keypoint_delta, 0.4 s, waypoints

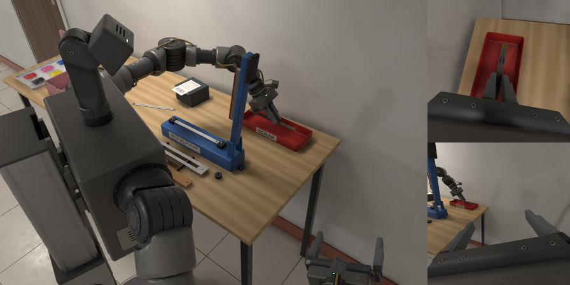R 244 654 443, 44 7 90, 86 -32 -40, 110. L 193 829 1130, 51 81 -28, -67 17 -72, 13. Base. Camera 1683, -4 64 77, 100 6 0

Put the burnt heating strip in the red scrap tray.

R500500500 L502522500508499509491503491
